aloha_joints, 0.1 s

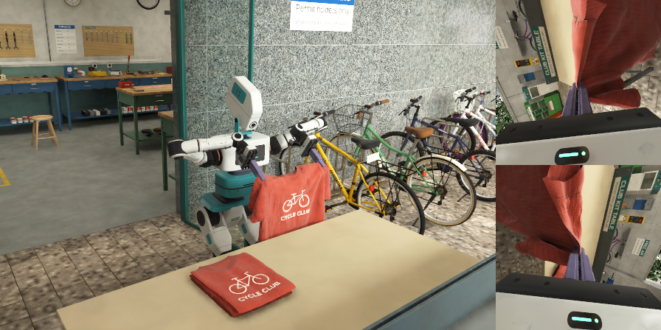R joints 128 55 -99 130 -112 79 -13, 514 -200 1064, 83 1 -56, 56 1 83, 3. L joints 136 54 -107 130 -110 76 -10, 511 202 1063, 82 1 -57, -57 0 -82, 3. Torso joints 237. Base. Camera 2033 -1393 1741, -77 56 -30, 58 81 2
[2.378, 0.938, -1.870, 2.269, -1.927, 1.320, -0.175, 0.02, 2.239, 0.964, -1.723, 2.264, -1.963, 1.372, -0.225, 0.02, 0.237, 0.000, 0.000, 0.000]

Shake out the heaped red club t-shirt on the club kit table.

[2.377, 0.937, -1.871, 2.266, -1.926, 1.319, -0.178, 0.00, 2.238, 0.962, -1.724, 2.261, -1.963, 1.372, -0.227, 0.00, 0.237, 0.029, 0.000, 0.001]
